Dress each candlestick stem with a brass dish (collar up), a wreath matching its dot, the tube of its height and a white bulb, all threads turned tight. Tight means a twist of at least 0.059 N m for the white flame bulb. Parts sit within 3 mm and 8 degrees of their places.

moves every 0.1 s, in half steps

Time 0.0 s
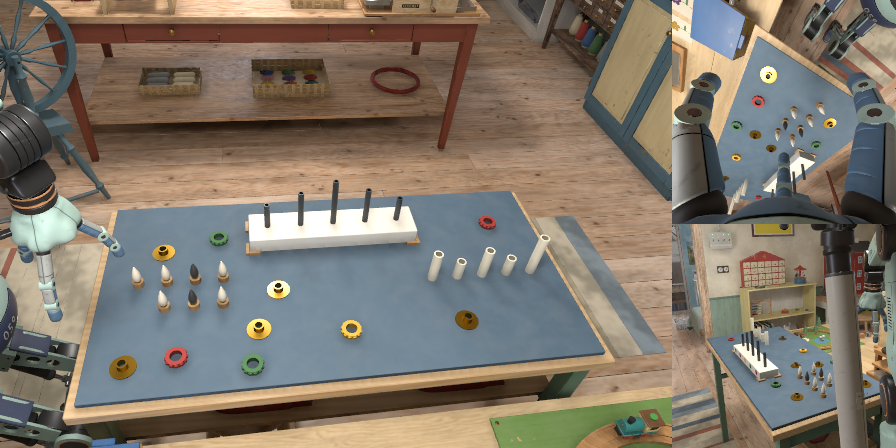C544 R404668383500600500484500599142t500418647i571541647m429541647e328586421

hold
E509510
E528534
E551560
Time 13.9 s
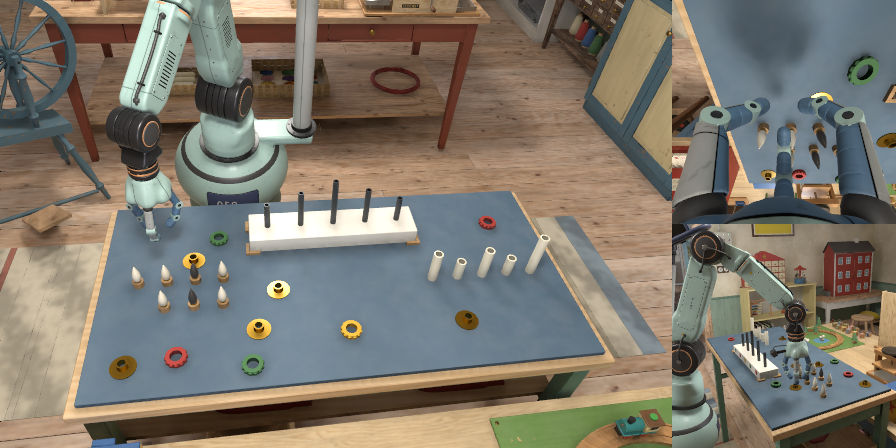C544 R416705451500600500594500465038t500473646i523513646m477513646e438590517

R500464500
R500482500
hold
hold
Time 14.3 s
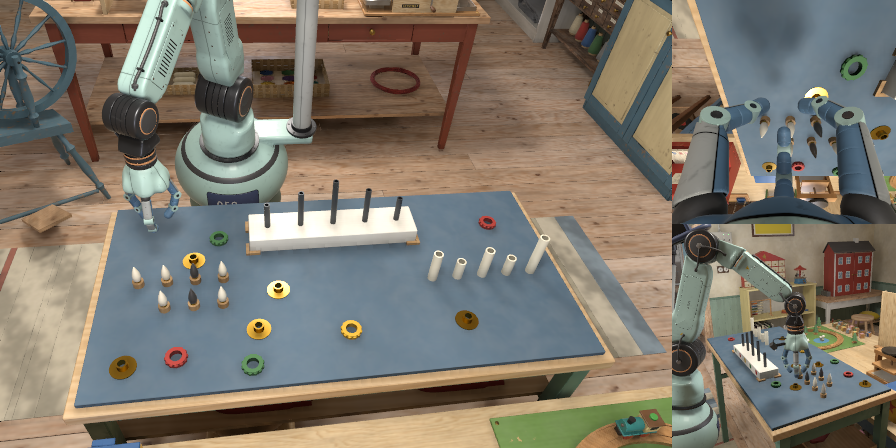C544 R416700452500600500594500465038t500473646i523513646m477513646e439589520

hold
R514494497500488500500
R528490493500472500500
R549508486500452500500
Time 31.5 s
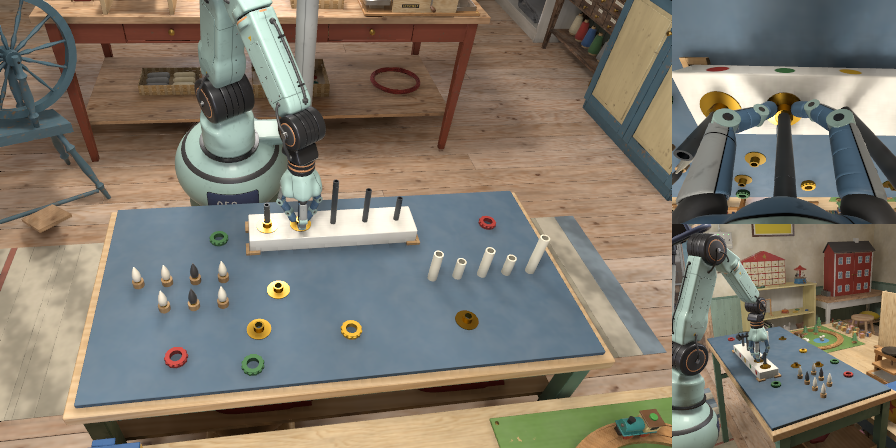C544 R493714471500600500594500467020t500482647i515509646m484508646e451591517

Rt500489500i509505500m491505500
Rt500492500i507504500m493504500
hold
R500492500
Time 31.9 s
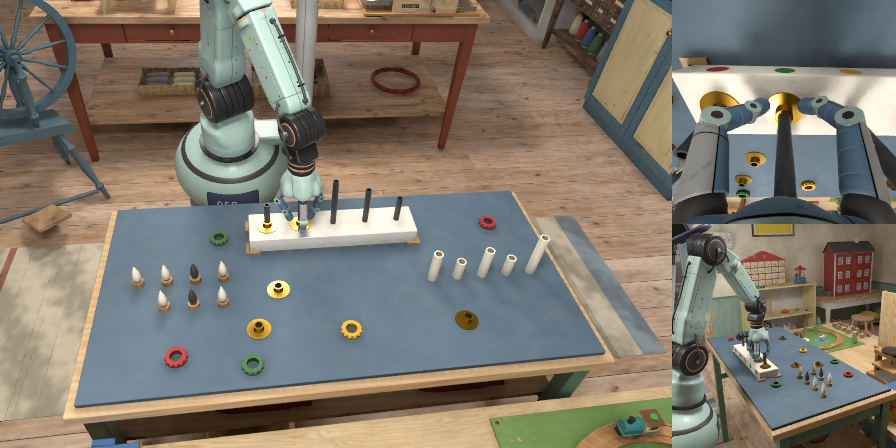C544 R493714471500600500594500467037t500473647i523513646m477513646e451591517

R500470500i500500501m500501501
R500446500
R500426500
R500416500
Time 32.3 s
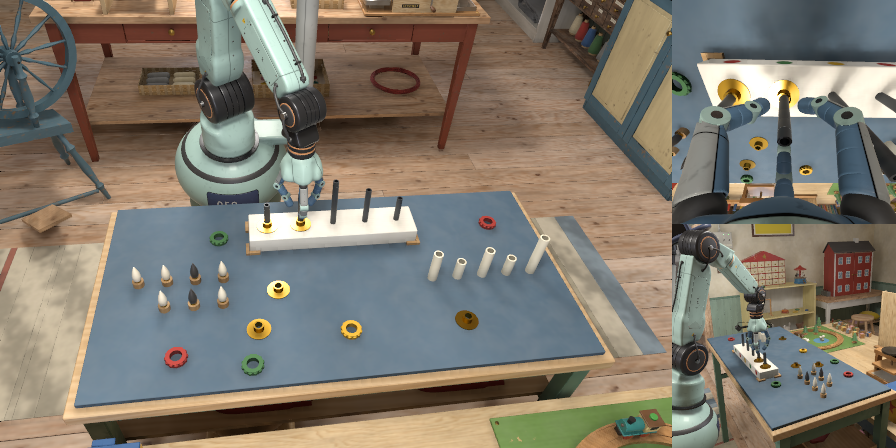C544 R493701471500600500594500466038t500473647i523513647m477514647e446588523

R500414500
R497426488
R490456460
R485492429
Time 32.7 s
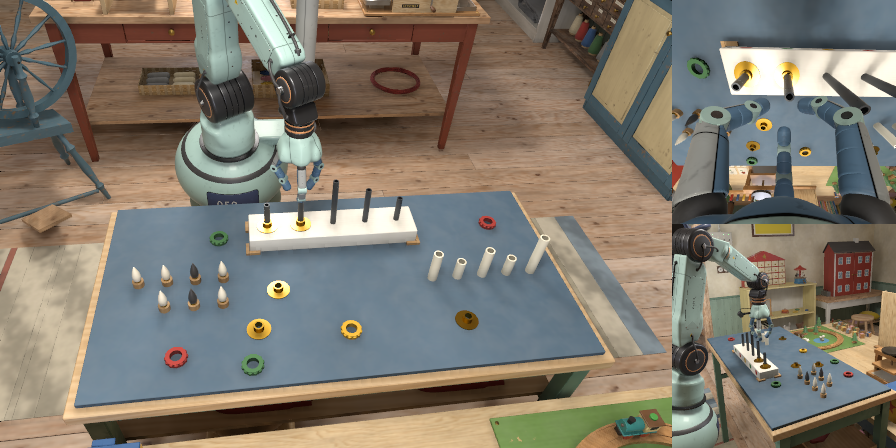C544 R491688465500600500594500467038t500473647i523513647m477514647e442587528

R482526407500502502500
R479548395
R477562393
R477568399
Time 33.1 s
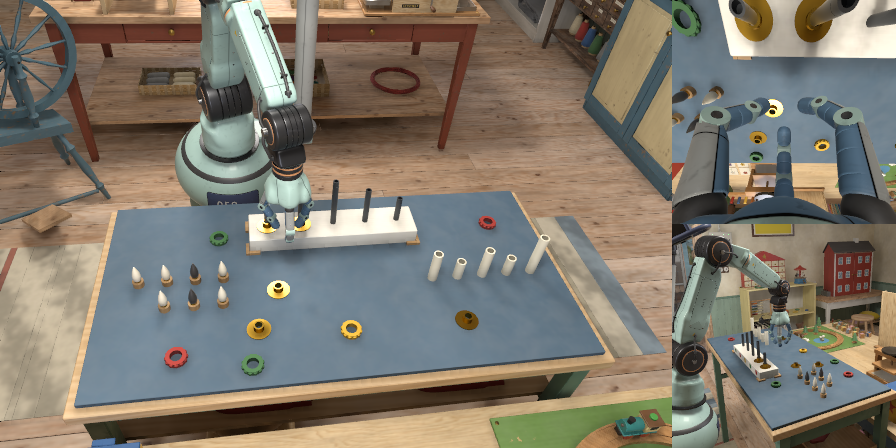C544 R487697446500600501594501466038t500473647i523513647m477514647e451593512

R480578407496502500500
R485578425
R490566454
R495546478
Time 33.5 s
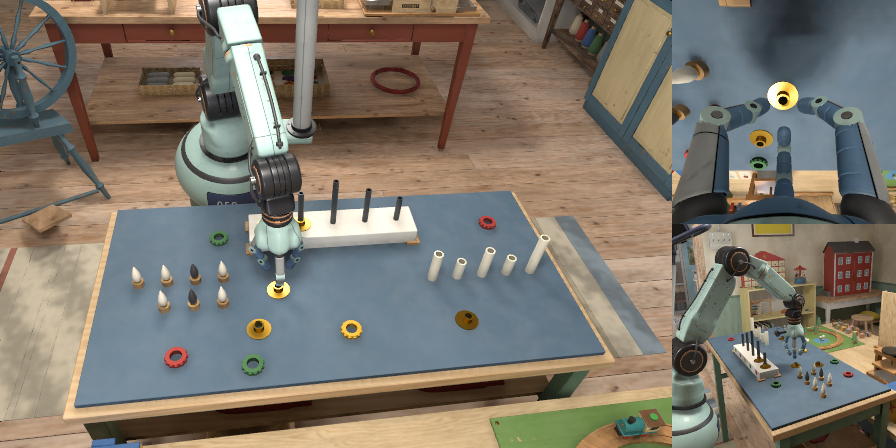C544 R483714429500600500594500465038t500473647i523513647m477514647e455602496

R500522492
hold
hold
R500516502
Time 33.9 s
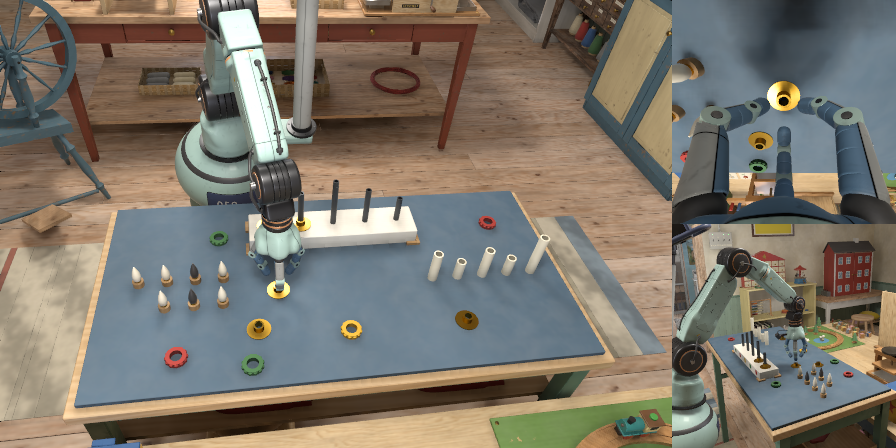C544 R484715428500600500594500465038t500473647i523513647m477514647e456603495

R500530502
R500534500
R500530500t500506500i494497500m506496500
R498524500i496498499m504498499
